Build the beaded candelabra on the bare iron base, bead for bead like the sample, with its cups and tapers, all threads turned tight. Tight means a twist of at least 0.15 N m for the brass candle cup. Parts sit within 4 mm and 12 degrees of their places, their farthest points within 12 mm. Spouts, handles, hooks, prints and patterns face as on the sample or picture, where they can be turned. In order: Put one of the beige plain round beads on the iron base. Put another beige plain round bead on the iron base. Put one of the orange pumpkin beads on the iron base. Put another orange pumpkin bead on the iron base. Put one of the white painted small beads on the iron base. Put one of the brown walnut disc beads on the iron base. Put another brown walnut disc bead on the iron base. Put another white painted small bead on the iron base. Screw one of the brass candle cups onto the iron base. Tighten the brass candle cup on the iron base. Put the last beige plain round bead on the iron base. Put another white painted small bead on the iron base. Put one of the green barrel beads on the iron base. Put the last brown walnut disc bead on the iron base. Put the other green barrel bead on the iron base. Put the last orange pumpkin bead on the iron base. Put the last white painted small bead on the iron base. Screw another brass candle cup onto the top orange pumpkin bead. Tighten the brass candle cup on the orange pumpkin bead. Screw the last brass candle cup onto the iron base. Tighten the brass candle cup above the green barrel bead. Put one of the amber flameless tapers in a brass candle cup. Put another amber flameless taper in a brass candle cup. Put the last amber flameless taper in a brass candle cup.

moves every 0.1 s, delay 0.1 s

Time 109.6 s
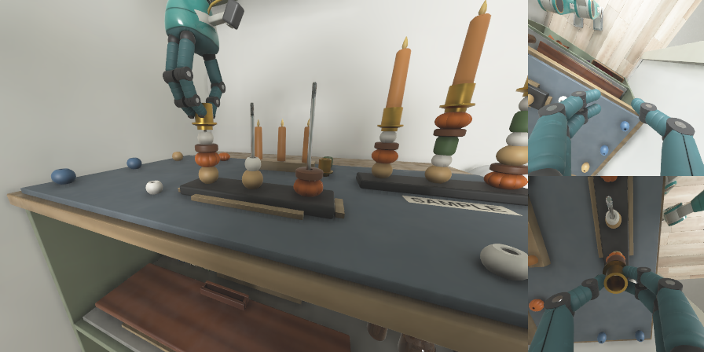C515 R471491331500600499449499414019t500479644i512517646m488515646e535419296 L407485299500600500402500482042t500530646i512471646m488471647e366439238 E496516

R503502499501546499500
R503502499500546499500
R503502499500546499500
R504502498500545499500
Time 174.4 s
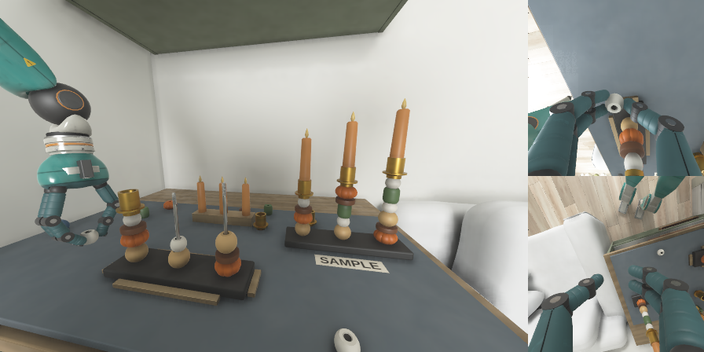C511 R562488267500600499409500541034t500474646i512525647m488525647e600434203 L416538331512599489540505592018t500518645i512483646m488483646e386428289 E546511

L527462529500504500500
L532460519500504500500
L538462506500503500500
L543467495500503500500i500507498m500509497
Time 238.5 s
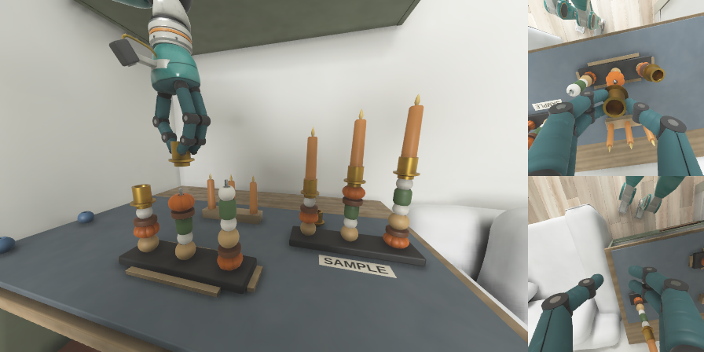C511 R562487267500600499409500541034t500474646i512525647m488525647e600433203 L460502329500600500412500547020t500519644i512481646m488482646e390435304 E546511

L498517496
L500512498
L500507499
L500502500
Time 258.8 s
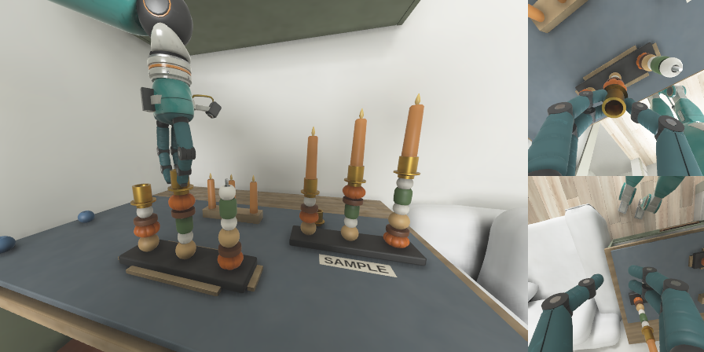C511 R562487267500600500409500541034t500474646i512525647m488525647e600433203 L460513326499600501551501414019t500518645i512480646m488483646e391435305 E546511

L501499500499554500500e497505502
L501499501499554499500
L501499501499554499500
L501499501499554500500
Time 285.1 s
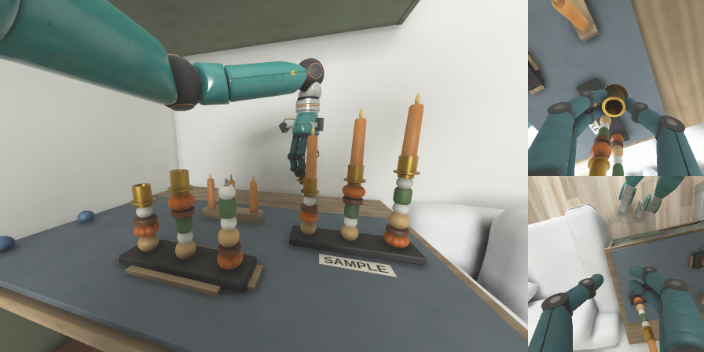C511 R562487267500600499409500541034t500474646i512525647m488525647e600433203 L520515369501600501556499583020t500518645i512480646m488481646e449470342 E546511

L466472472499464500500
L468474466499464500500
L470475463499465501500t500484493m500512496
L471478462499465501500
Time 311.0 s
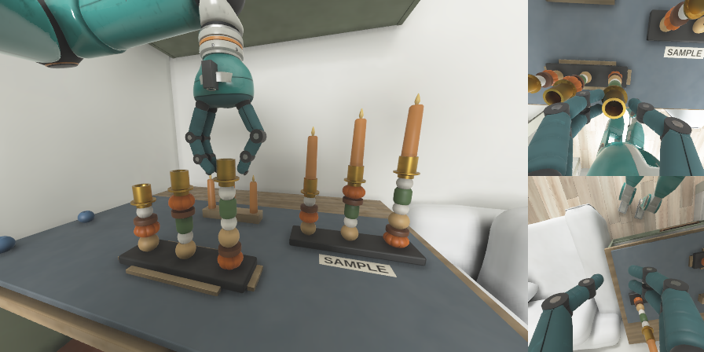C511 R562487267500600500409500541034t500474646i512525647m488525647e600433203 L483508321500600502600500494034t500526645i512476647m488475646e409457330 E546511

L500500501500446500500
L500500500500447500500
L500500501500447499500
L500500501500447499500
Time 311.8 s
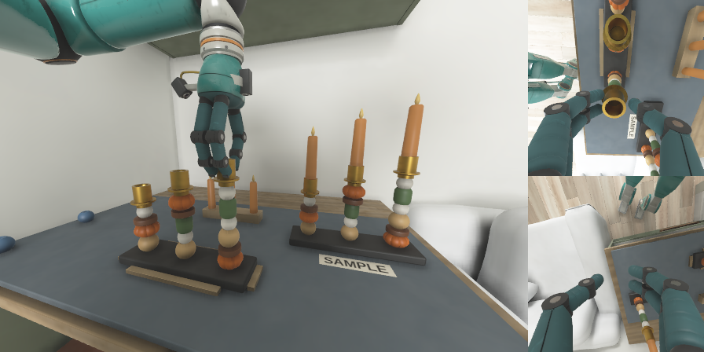C511 R562487267500600499409500541034t500474646i512525647m488525647e600433203 L482508321500600501506499600034t500526645i512476647m488475646e408455330 E546511

L499500500500446499500
L499500500500450499500t500496500i500506499m500504500
L499500500499458500500
L500500500499470500500t500496500i500505500m500504500
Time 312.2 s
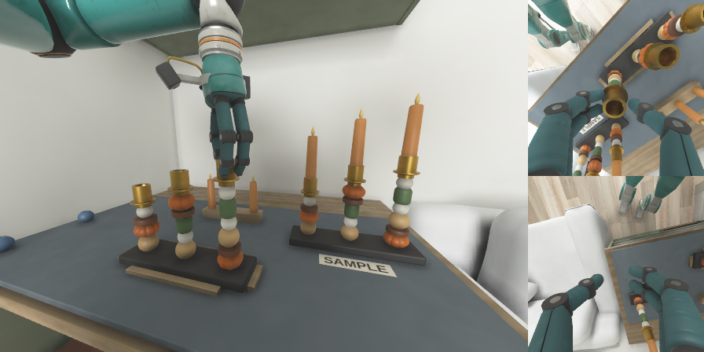C511 R562487267500600500409500541034t500474646i512525647m488525647e600433203 L482508321500600501436499577030t500524645i512478647m488477646e408453329 E546511

L500500500500485500500t500496500i500499500m500504500
L500500501500502500500t500496500i500499500m500504500
L501500501500519500500t500501500m500504500
L501500500500534500500t500496499i500505499m500503499
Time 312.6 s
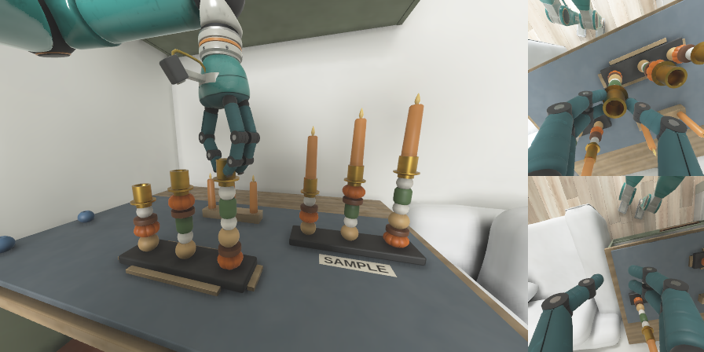C511 R562487267500600500409500541034t500474646i512525647m488525647e600433203 L482508322500600500426500568024t500521645i512478647m488480647e408454329 E546511

L501500500500545500500t500484494i500515495m500511496
L500500500500551500500t500476490i500520493m500516494
L501500500501553500500
L501500500501553500500t500477490i500520493m500517494
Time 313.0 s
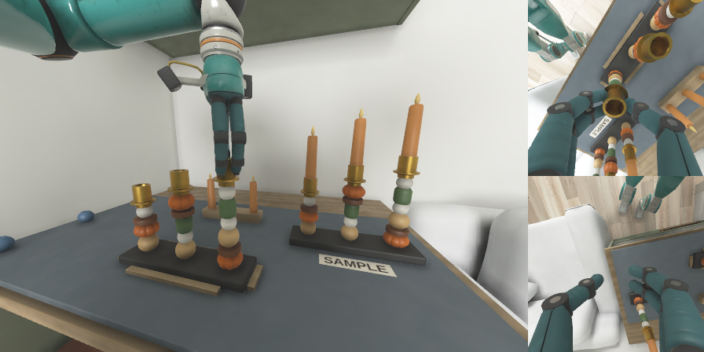C511 R562487267500600500409500541034t500474646i512525647m488525647e600433203 L482508322500600501485499599020t500519645i512480646m488482646e408455330 E546511

L501500499500553500500t500477489i500521492m500517493
L500500499500553501500t500475488i500523491m500519492
L500500500501554500500e501498499
L500500500501554500500t500474487i500523491m500520492
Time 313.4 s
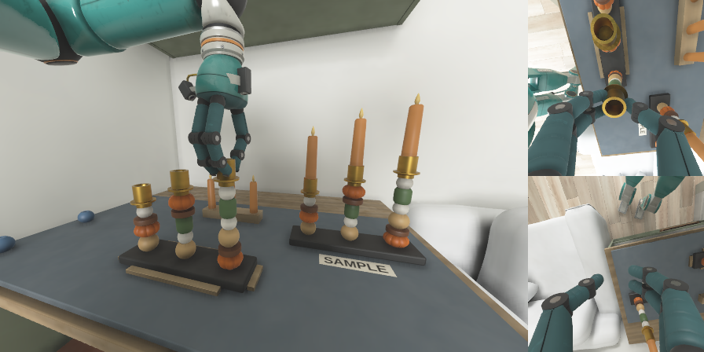C511 R562487267500600500409500541034t500474646i512525647m488525647e600433203 L483508321500600501559499581020t500518645i512480646m488483646e409456330 E546511

L500499500500553500500t500473486i500525490m500521491
L500500500500553500500t500470483i500527488m500523489
L500500500500553500500
L500499500501553500500m500523490
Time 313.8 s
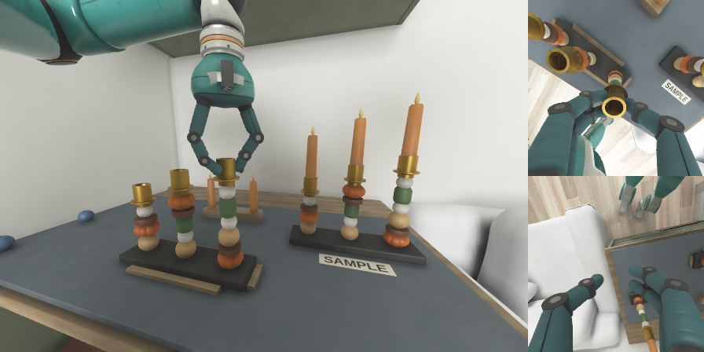C511 R562486267500600500409500541034t500474646i512525647m488525647e600433203 L483508321500600501599499515019t500518645i512480646m488483646e409456330 E546511

L500499500501553500500
L500499500500554500500
L500499501500554500500
L500499501500553500500
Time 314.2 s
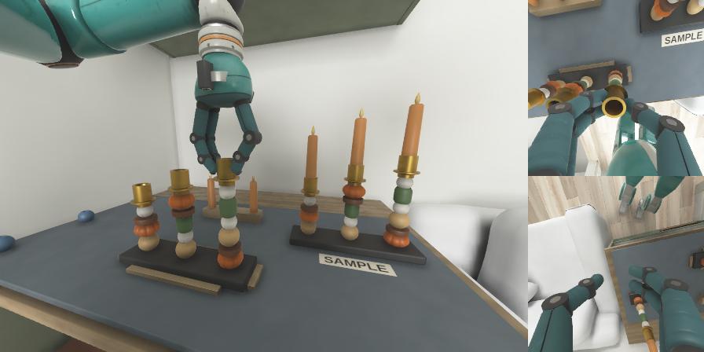C511 R562486267500600500409500541034t500474646i512525647m488525647e600433203 L482508320500600501580500440019t500518644i512480646m488483646e409457330 E546511

L500499501500553500500e498498499
L500499501500553499500
L500499501500553499500
L500499501500554500500
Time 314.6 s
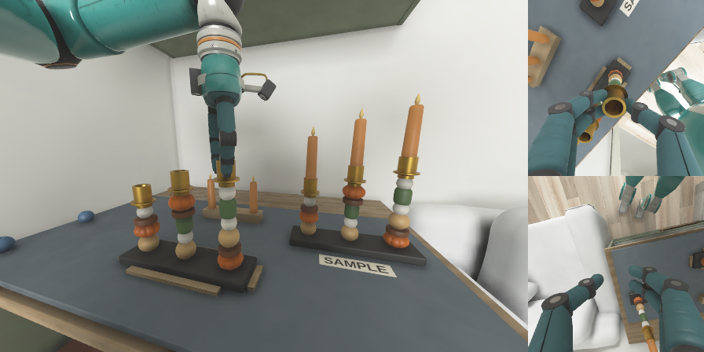C511 R562487267500600500409500541034t500474646i512525647m488525647e600433203 L482508320501600501514501401019t500518644i512480646m488483646e407457330 E546511

L501499501500554500500
L501499501500553500500
L501499501500553500500
L501499501500553500500
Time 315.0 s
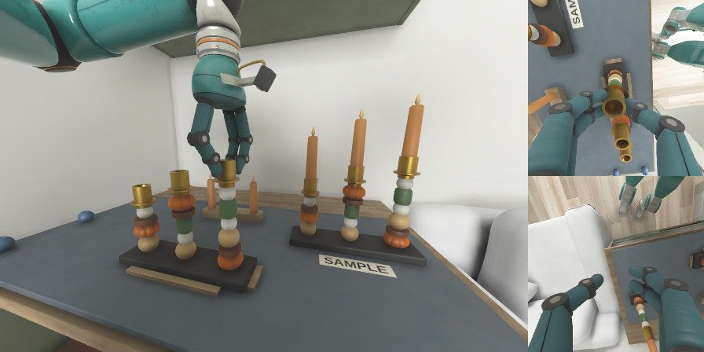C511 R562487267500600499409500541034t500474646i512525647m488525647e600433203 L481508321500600500440501420019t500518644i512480646m488483646e408460330 E546511

L501499501500553500500e501503501
L501499501500550500500
L502499500500543500500
L501499500500531500500
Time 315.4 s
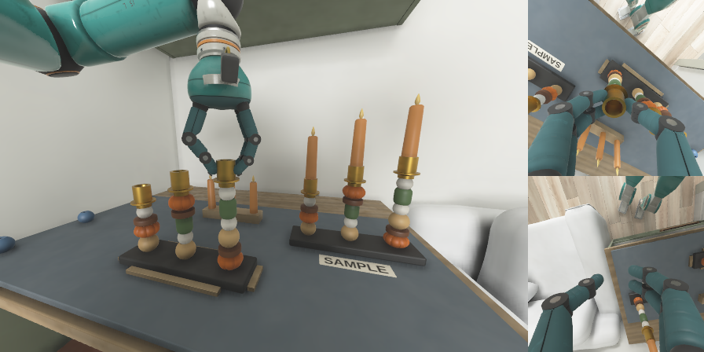C511 R562487267500600500409500541034t500474646i512525647m488525647e600433203 L481508321500600500401500483019t500518644i512480646m488483646e408461331 E546511

L501499500500515500500
L501499499500504500500
hold
hold
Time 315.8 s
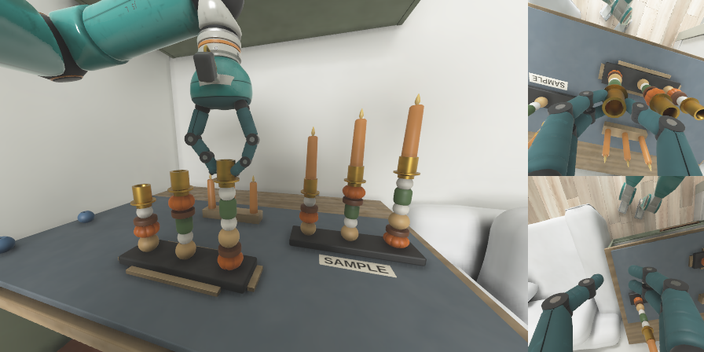C511 R562487267500600499409500541034t500474646i512525647m488525647e600433203 L481508321500600500400500503019t500518644i512481646m488483646e408462331 E546511

Lt500483493i500516495m500513496
Lt500498500i500502500m500501500
Lt500501500i500499500m500499500
Lt500502500i500498500m500498500
Lt500502499i500496499m500496499
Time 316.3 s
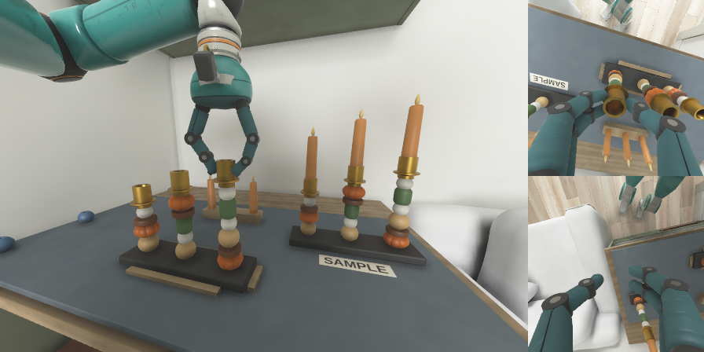C511 R562487267500600500409500541034t500474646i512525647m488525647e600433203 L482508321500600500400500503024t500521645i512479647m488481646e408462331 E546511

Lt500502500m500497500
Lt500502499i500498500m500497500
Lm500499500
L500500500500494500500t500501500m500498500
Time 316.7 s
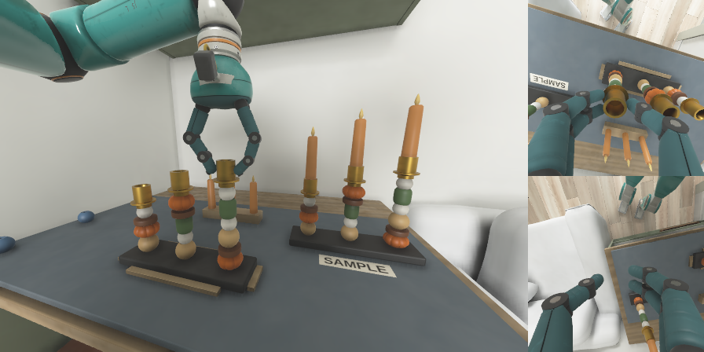C511 R562487267500600499409500541034t500474646i512525647m488525647e600433203 L482508321500600500400500503030t500523644i512476646m488478646e408462331 E546511

L500500500500480500500t500502500
L500500500500466500500t500502501i500499500m500498501
L500500499500455500500
L500500499500449500500
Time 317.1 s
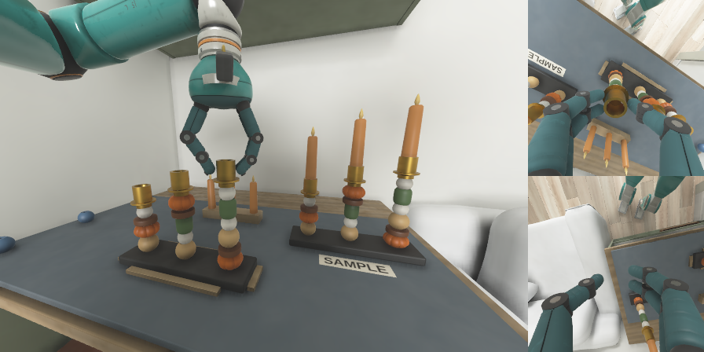C511 R562487267500600499409500541034t500474646i512525647m488525647e600433203 L482508321500600500409500459033t500525645i512475646m488476647e408461331 E546511

L500500499500447500500
L500500499500447500500
L500500499500447500500
L501500500500447500500
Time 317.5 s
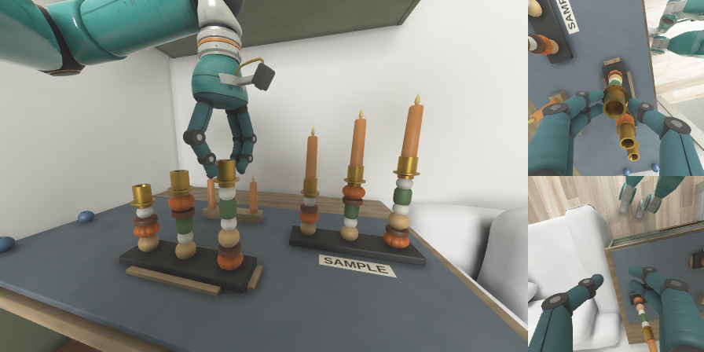C511 R562487267500600499409500541034t500474646i512525647m488525647e600433203 L482508321500600501464501407033t500526645i512475646m488475647e408459331 E546511

L501500500500447500500
L501500500500447499500
L501500500500446499500e499492497
L501500500500446500500
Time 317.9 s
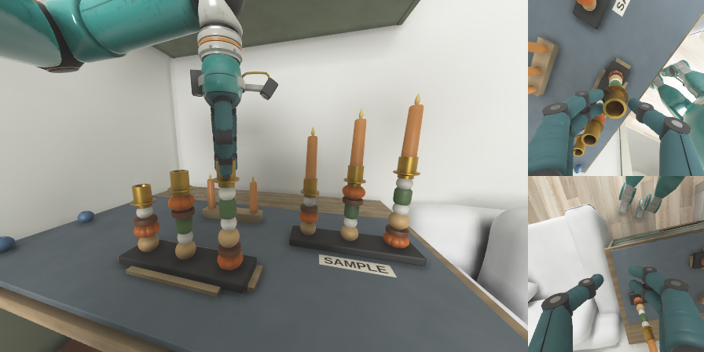C511 R562486267500600500409500541034t500474646i512525647m488525647e600433203 L482508321501600501541500409033t500526645i512475646m488476647e408457330 E546511

L501500500500447500500
L501499500500447500500
L500500500500447500500
L500500501500447500500
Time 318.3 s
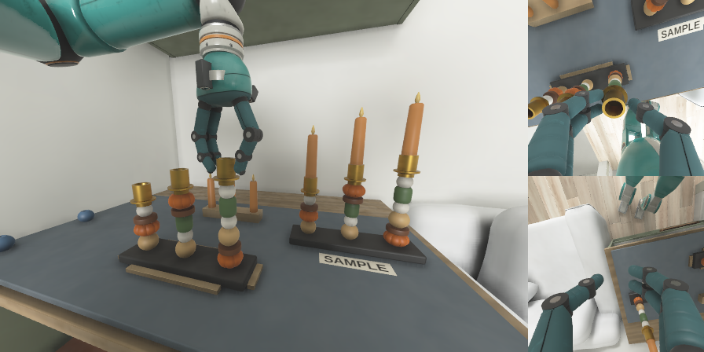C511 R562486267500600500409500541034t500474646i512525647m488525647e600433203 L483507321500600501594500465033t500526645i512475646m488476647e409456330 E546511

L501500501500447500500
L501500501500447500500
L500500501500446500500
L500500501500446500500
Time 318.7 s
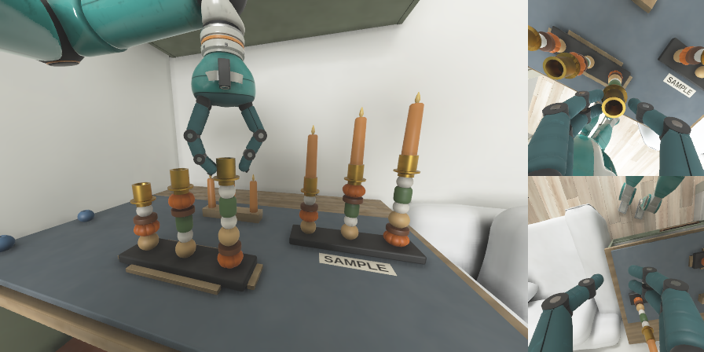C511 R562486267500600499409500541034t500474646i512525647m488525647e600433203 L483507321500600501591500542033t500526645i512475646m488476647e409456330 E546511

L500500501500447500500
L499500501500447500500
L499500501500447500500
L499500501500447500500
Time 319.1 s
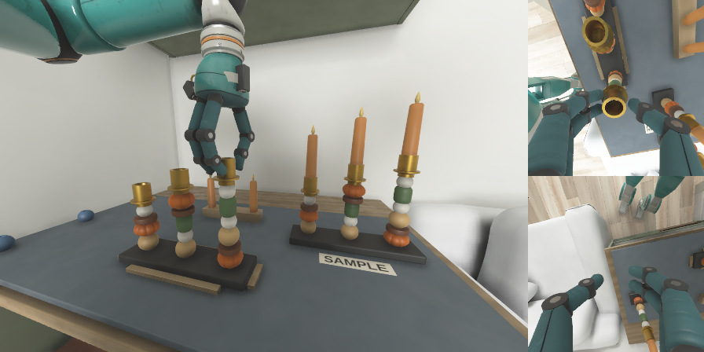C511 R562486267500600499409500541034t500474646i512525647m488525647e600433203 L482507321500600501534499594033t500526645i512475646m488476647e409455330 E546511

L499500501500447500500
L499500500500446500500
L499500500500446500500e498495498
L499500500500450500500t500495500i500505500m500506500
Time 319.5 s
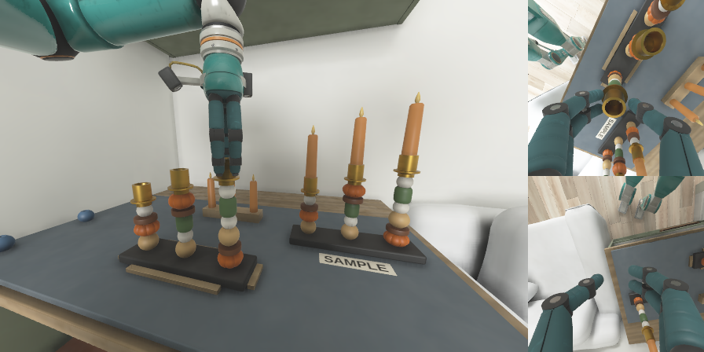C511 R562486267500600499409500541034t500474646i512525647m488525647e600433203 L482508322500600500457500590033t500526645i512475646m488476647e408454329 E546511

L500500500500458500500
L500501499500470500500t500495500m500506500
L500500500500485500500t500495500i500505500m500506500
Lt500501500i500499500m500506500
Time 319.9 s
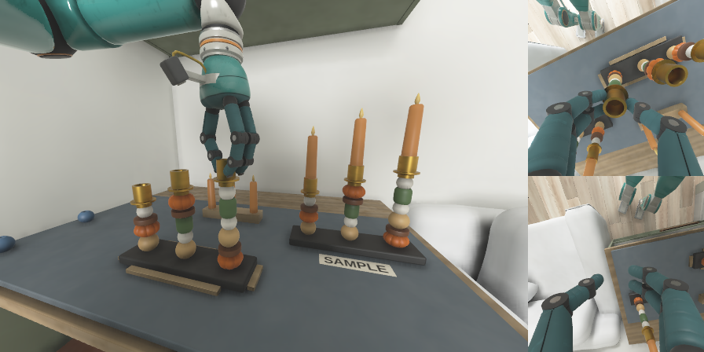C511 R562487267500600499409500541034t500474646i512525647m488525647e600433203 L482508322500600500422500562024t500521646i512479647m488481647e408454329 E546511

Lt500490496i500508497m500509496
Lt500477489i500518493m500517492
Lt500473487i500521492m500520491
Lt500478490i500517494m500517493
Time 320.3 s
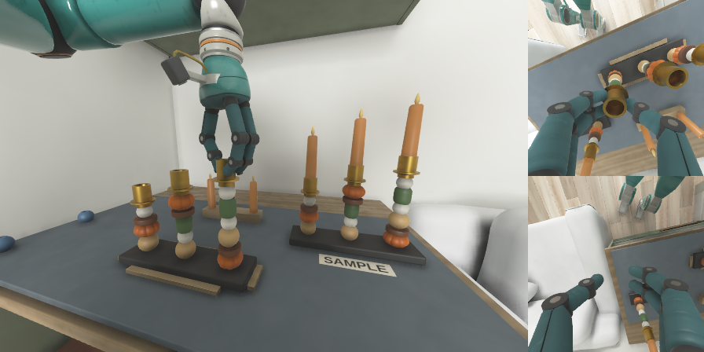C511 R562487267500600499409500541034t500474646i512525647m488525647e600433203 L482508322500600500422500562020t500519644i512481646m488483646e408454329 E546511

L500499500500506500500t500477490i500518494m500518493
L500499500500519500500t500477489i500519493m500519492
L500500500500533499500t500476489
L501500500500543499500m500520492
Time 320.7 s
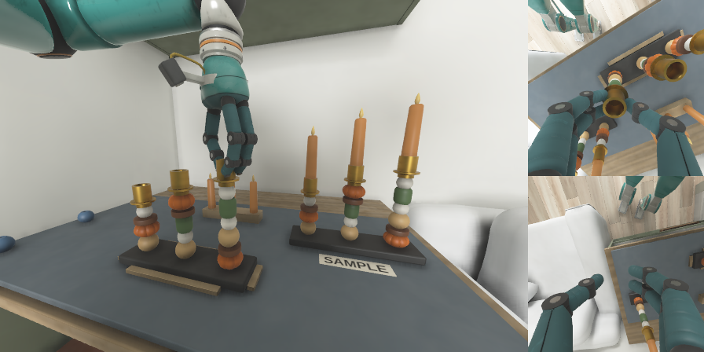C511 R562487267500600500409500541034t500474646i512525647m488525647e600433203 L482508322500600500441500580020t500519644i512481646m488483646e407454329 E546511

L501499500500549500500t500475488i500520492m500520491
L501499500500551500500i500521492m500521491
L501499500500552500500t500474488e502500501
L501499500500552500500t500474487i500522491m500522490
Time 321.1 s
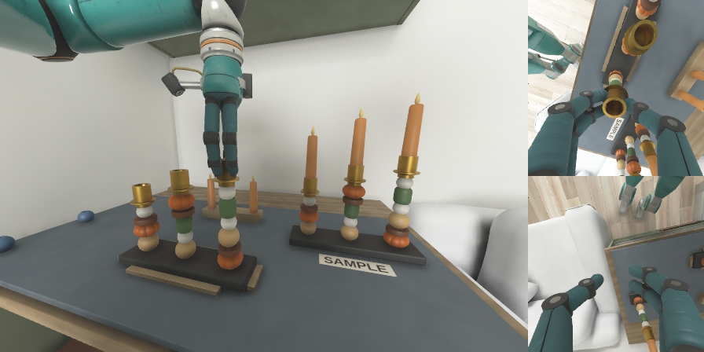C511 R562487267500600500409500541034t500474646i512525647m488525647e600433203 L482508321500600500511500599020t500519644i512481646m488483646e408455329 E546511

L501499500500551500500t500473486
L500499500500551500500i500523491m500523490
L500499500500551499500
L500499499500552499500t500470484i500525489m500525488
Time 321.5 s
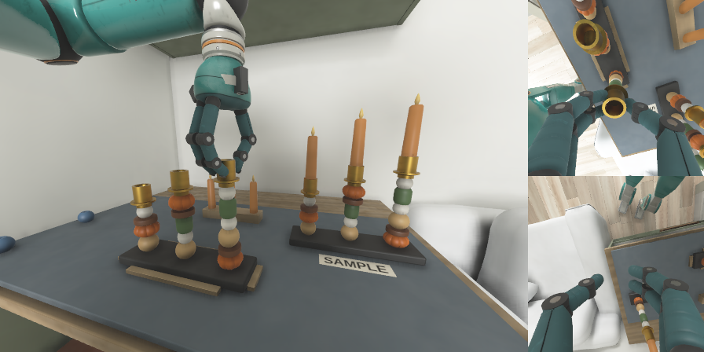C511 R562487267500600500409500541034t500474646i512525647m488525647e600433203 L482508321500600499576501565020t500518644i512481646m488483646e409456330 E546511

L500499500500552500500
L500499500500551500500
L500499500500551500500
L500499500500552499500e500498499
